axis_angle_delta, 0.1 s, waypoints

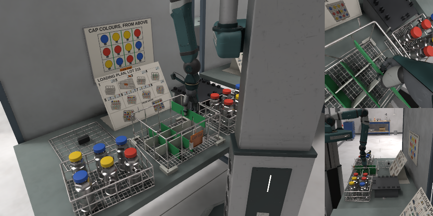R 150 318 883, -47 37 -80, 63 -49 -60, 0, tips 20 60 115, 23 70 97, 5 71 103. Base. Camera -835 268 1443, 87 14 -46, 13 -99 -6

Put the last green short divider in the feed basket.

position: 0.0 -0.1 -2.9; rotation: 0.15 -0.11 0.98 0.4; thumb: 0.2 1.0 -0.8; index: 0.0 -0.2 0.1; middle: 0.0 -0.1 0.0
base: 0.0 0.0 0.0
